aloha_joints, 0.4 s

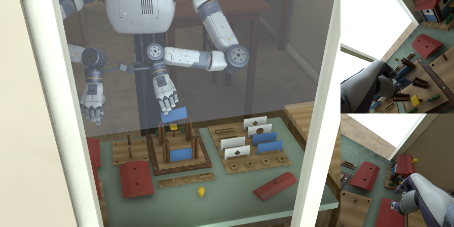R joints 68 38 -87 111 34 -77 78, 548 -107 200, 0 0 -100, 100 0 0, 11, tips 15 28 125, 15 65 125, 6 43 74, -10 40 66, -21 39 59. L joints 40 31 -71 124 6 -111 77, 441 123 167, 2 20 -98, -97 -22 -6, 0, tips 18 -40 123, 17 -58 125, 6 -44 75, -10 -40 66, -21 -39 59. Torso joints 831. Base. Camera 1729 257 1066, -81 -8 -57, -6 100 -4
[0.690, 0.540, -1.246, 2.163, 0.096, -1.932, 1.341, 0.00, 0.018, -0.040, 0.123, 0.017, -0.058, 0.125, 0.006, -0.044, 0.075, -0.010, -0.040, 0.066, -0.021, -0.039, 0.059, 1.190, 0.671, -1.511, 1.934, 0.600, -1.341, 1.361, 0.12, 0.015, 0.028, 0.125, 0.015, 0.065, 0.125, 0.006, 0.043, 0.074, -0.010, 0.040, 0.066, -0.021, 0.039, 0.059, 0.831, 0.000, 0.000, 0.000]

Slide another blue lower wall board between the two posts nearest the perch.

[0.677, 0.546, -1.246, 2.158, 0.086, -1.905, 1.353, 0.00, 0.018, -0.045, 0.122, 0.018, -0.053, 0.123, 0.006, -0.044, 0.075, -0.010, -0.040, 0.067, -0.021, -0.039, 0.059, 1.190, 0.671, -1.511, 1.935, 0.599, -1.341, 1.361, 0.11, 0.015, 0.028, 0.125, 0.015, 0.065, 0.125, 0.006, 0.043, 0.073, -0.010, 0.040, 0.066, -0.021, 0.039, 0.059, 0.831, 0.000, 0.000, 0.000]
